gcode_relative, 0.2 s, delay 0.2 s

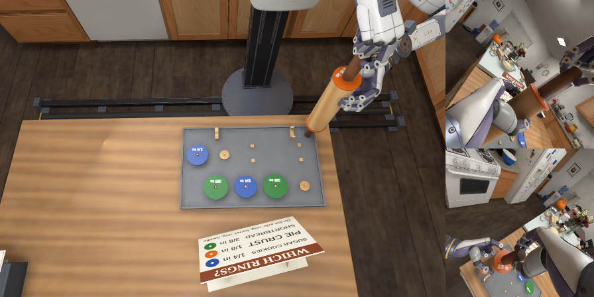R 548 57 421, -1 0 -100, 92 40 -1, 20, tips 15 30 124, 24 65 125, 6 65 125, -10 41 57, -22 41 52. L 548 62 287, 17 -99 0, -99 -17 -1, 52, tips 15 -14 124, 24 -82 126, 7 -82 126, -10 -43 56, -22 -42 51. Base. Camera 920 -243 880, -35 1 -94, 3 100 0

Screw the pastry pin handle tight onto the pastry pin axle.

T1 G91 G1 X0.3 Y0.0 Z0.9 A0.2 B0.0 C-23.3 S5.3
T1 M100 (ring) 0.4 1.7 -0.6
T2 G91 G1 X0.0 Y0.0 Z0.0 A0.0 B0.0 C0.0 S37.9
